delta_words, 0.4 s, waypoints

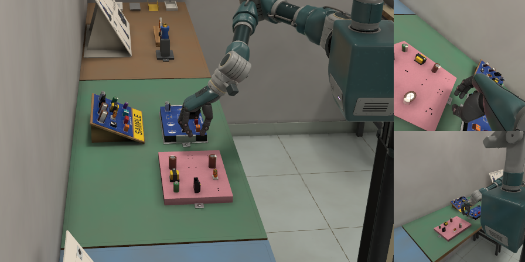R 21 872 1696, 0 100 0, -100 0 -9, 20, tips 15 29 124, 24 64 125, 6 64 125, -10 41 66, -22 39 59. Base. Camera 954, 1 46 89, 100 -3 0

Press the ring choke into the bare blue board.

R right 48 down 8 near 139 ccw 2 close 1t500499500i500500500m500500500r500500500l500500500 B500500500
